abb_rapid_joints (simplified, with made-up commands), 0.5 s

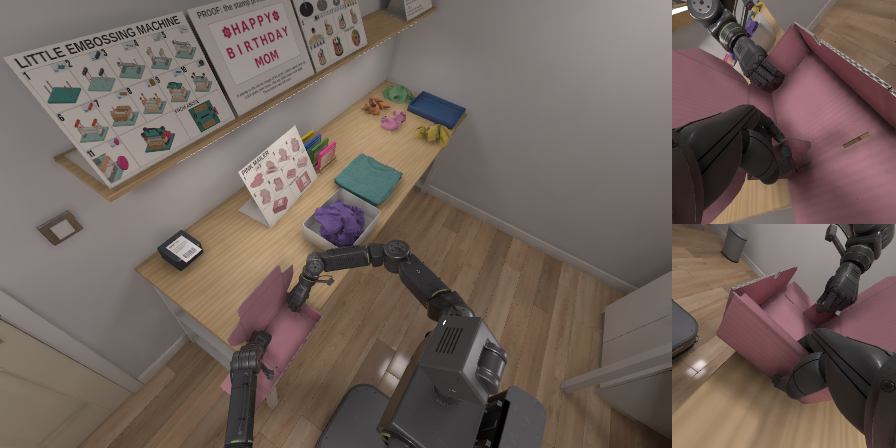R joints 72 36 -88 77 112 -57 -65, 540 -103 22, 0 2 -100, -5 100 2, 6, tips 13 32 103, 17 51 104, 4 51 104, -10 52 102, -23 52 92. L joints 66 43 -79 94 82 -48 -33, 546 101 44, 17 4 -98, -24 97 0, 0, tips 15 -34 90, 16 -46 92, 5 -38 53, -9 -36 47, -18 -35 43. Torso joints 725. Base. Camera 246 322 1169, 28 -57 -77, -82 -56 12
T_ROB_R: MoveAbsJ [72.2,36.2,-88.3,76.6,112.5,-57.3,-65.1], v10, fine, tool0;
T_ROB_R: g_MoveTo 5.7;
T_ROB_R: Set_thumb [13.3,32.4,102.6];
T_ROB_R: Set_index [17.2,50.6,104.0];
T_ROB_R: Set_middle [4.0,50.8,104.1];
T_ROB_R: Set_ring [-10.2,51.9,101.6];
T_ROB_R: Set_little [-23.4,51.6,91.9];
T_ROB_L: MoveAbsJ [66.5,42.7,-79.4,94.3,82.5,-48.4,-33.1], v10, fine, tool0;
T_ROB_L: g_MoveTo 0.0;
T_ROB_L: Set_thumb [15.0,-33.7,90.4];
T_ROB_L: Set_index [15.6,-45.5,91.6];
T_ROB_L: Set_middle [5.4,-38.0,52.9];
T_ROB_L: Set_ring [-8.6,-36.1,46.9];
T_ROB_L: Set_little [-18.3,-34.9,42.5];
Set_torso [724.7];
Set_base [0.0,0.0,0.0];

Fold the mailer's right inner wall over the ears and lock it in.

T_ROB_R: MoveAbsJ [72.3,36.0,-88.2,76.5,112.5,-57.7,-65.3], v10, fine, tool0;
T_ROB_R: g_MoveTo 0.5;
T_ROB_R: Set_thumb [14.1,47.8,96.7];
T_ROB_R: Set_index [17.6,42.6,101.1];
T_ROB_R: Set_middle [3.5,42.6,101.2];
T_ROB_R: Set_ring [-10.3,50.4,101.2];
T_ROB_R: Set_little [-22.6,49.0,91.0];
T_ROB_L: MoveAbsJ [67.4,44.2,-79.3,97.8,79.6,-48.4,-30.6], v30, fine, tool0;
T_ROB_L: g_MoveTo 0.2;
T_ROB_L: Set_thumb [15.0,-31.6,90.4];
T_ROB_L: Set_index [15.6,-47.4,91.7];
T_ROB_L: Set_middle [5.4,-37.5,53.3];
T_ROB_L: Set_ring [-8.7,-36.3,46.9];
T_ROB_L: Set_little [-18.0,-34.9,42.4];
Set_base [-0.1,0.0,0.0];
